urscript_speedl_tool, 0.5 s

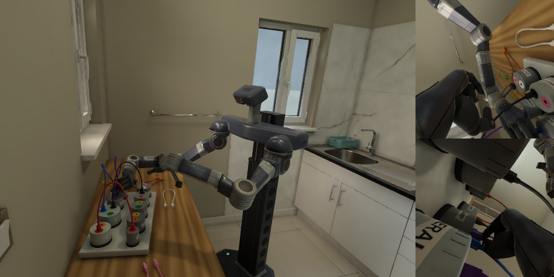R -417 560 1008, -56 24 -79, 81 -2 -58, 0, tips 7 45 122, 16 56 127, 7 45 63, -10 43 56, -22 42 51. L -248 460 1055, -84 47 28, -32 0 -95, 15, tips 17 -25 107, 17 -68 108, 7 -44 74, -10 -40 66, -21 -39 59. Base. Camera 1504, 2 26 97, 100 -6 0

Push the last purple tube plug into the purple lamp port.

speedl(in_tool([0.006, -0.015, 0.000, 0.00, 0.00, 0.00]), a=5) # right
rq_move(255) # right
set_thumb([0.000, 0.000, 0.000]) # right
set_index([0.000, 0.000, 0.000]) # right
set_middle([0.000, 0.000, 0.000]) # right
set_ring([0.000, 0.000, 0.000]) # right
set_little([0.000, 0.000, 0.000]) # right
speedl(in_tool([0.000, 0.000, -0.002, 0.00, 0.00, 0.00]), a=5) # left
rq_move(212) # left
set_thumb([0.000, 0.000, 0.000]) # left
set_index([0.000, 0.000, 0.000]) # left
set_middle([0.000, 0.000, 0.000]) # left
set_ring([0.000, 0.000, 0.000]) # left
set_little([0.000, 0.000, 0.000]) # left
set_base([0.000, 0.000, 0.000])
